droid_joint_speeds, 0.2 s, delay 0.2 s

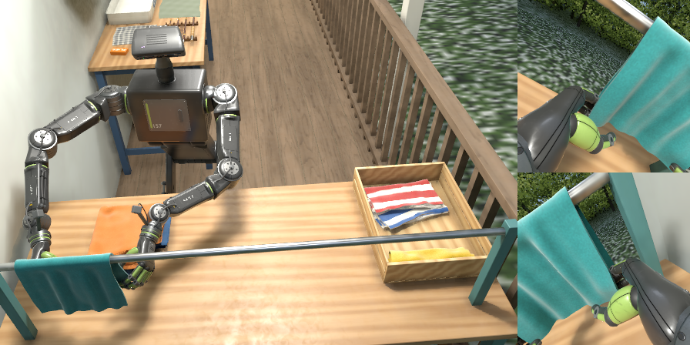R joints 91 36 -118 55 41 10 138, 756 -224 982, 41 83 -39, 90 -44 2, 34, tips 15 22 124, 21 71 125, 4 71 125, -12 72 121, -28 74 109. L joints 67 8 -69 61 6 -39 136, 740 -51 976, 54 -74 -39, -81 -59 0, 35, tips 15 -22 124, 21 -71 125, 4 -72 126, -13 -71 121, -28 -74 109. Torso joints 392. Base. Camera 1561 425 2119, -75 -5 -66, -3 100 -3

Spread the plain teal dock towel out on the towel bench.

[0.00, -0.01, -0.01, -0.02, 0.00, 0.02, 0.01, 0.65, 0.000, 0.000, 0.000, 0.000, 0.000, 0.000, 0.000, 0.000, 0.000, 0.000, 0.000, 0.000, 0.000, 0.000, 0.000, 0.00, 0.00, 0.00, -0.01, 0.00, 0.00, 0.00, 0.64, 0.000, 0.000, 0.000, 0.000, 0.000, 0.000, 0.000, 0.000, 0.000, 0.000, 0.000, 0.000, 0.000, 0.000, 0.000, 0.000, 0.000, 0.000, 0.00]
